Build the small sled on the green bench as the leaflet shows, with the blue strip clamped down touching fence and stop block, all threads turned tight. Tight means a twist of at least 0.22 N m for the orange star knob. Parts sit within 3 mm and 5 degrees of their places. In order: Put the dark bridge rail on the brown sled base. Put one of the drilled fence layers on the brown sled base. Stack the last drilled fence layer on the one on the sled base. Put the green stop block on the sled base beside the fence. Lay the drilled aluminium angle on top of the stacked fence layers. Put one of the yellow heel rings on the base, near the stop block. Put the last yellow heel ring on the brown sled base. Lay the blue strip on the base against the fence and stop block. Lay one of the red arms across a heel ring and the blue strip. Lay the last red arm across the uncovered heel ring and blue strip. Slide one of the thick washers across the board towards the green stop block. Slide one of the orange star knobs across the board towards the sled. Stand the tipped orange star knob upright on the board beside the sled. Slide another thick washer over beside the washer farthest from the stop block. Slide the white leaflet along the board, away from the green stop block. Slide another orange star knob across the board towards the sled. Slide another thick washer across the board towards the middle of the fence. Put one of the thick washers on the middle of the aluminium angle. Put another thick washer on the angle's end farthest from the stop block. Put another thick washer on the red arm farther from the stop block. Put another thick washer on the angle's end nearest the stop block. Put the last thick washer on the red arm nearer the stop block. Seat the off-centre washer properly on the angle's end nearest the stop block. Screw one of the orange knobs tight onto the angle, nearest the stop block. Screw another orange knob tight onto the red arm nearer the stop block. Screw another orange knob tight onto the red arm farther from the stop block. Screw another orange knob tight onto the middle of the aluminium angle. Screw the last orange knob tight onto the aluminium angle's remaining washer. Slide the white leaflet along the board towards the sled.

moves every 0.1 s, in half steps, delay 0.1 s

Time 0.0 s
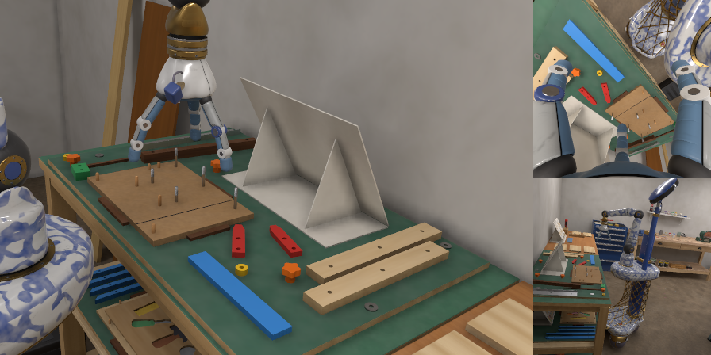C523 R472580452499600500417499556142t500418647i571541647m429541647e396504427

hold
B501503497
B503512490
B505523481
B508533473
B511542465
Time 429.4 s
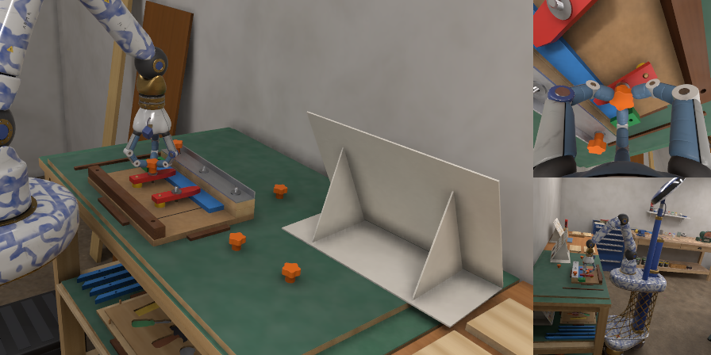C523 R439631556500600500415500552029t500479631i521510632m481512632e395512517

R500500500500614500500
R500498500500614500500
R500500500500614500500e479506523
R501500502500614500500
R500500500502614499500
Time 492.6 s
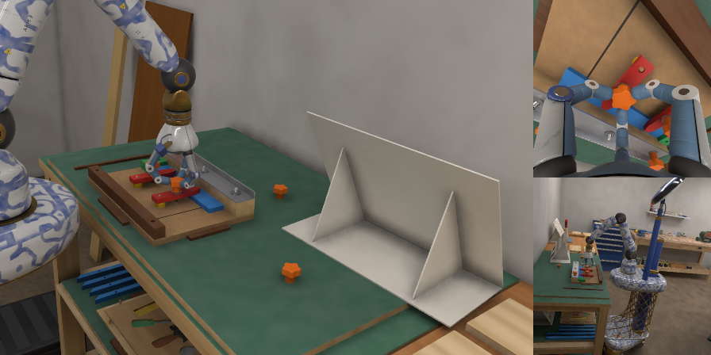C523 R458632532499600501435499576029t500478632i520511631m481511631e405512508

R499500503501614502500
R499500503501614502500
R499500503500614500500
R499500503500614500500
R499500503500614500500
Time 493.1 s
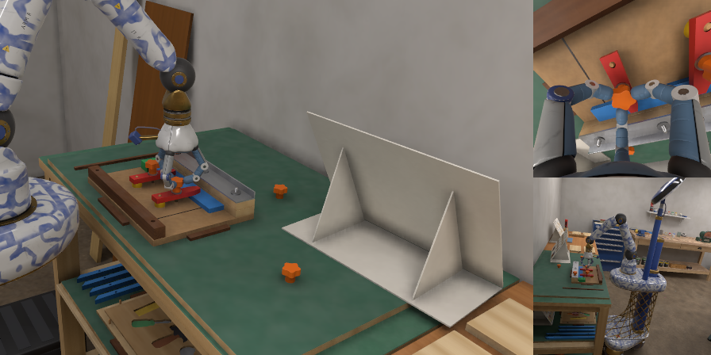C523 R457632532500600500534500594028t500478632i519511631m481511631e401513514

R499500503500614500500e484510531
R501500502502614499500
R501500502502614499500
R501500502500616500500
R501500502500616500500e483516540
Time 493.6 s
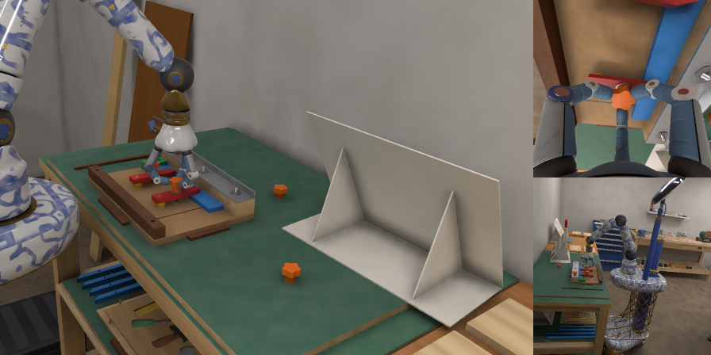C523 R457632532500600500599500516028t500478632i520510632m481511631e397515521

R501500502500614500500
R503502501500614500500i487498493m508492494
R502500499500614500500
R499500498500610500500i486506494m506486494e482526543
R499500498500584500500i485508494m505484493
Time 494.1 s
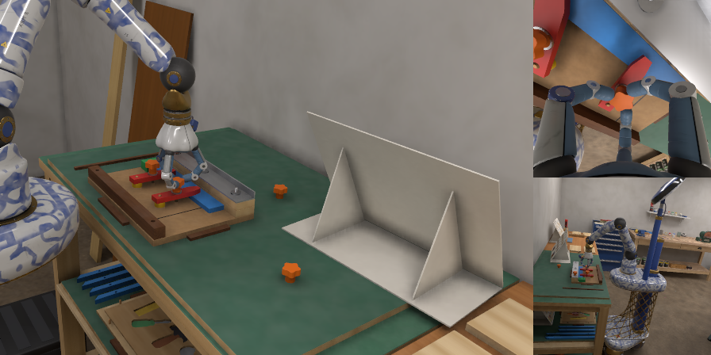C523 R457632532500600500563500422028t500480631i522503631m484517631e393519531

R500500500500492500500i484510495m504482494
Rm503481494
hold
hold
Ri486508494m506482492
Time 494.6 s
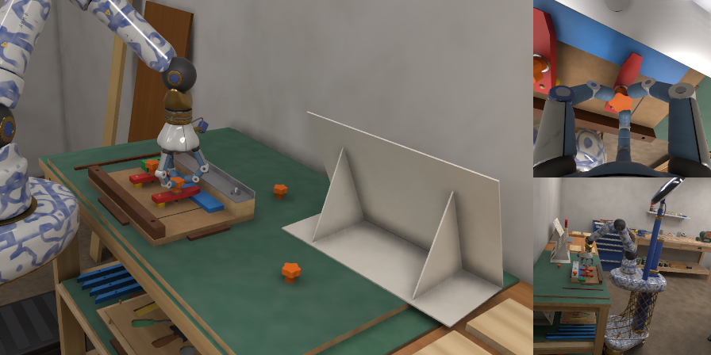C523 R458632533500600500550500413028t500480631i520505631m481516632e393521533

Rt500507496i485508494m508481490
R495500498500502500500t500512493i481501489m514479485
R495500498500506500500t500513492i482498489
R496502499500514500500i487492491
R496502501500520500500i492489494
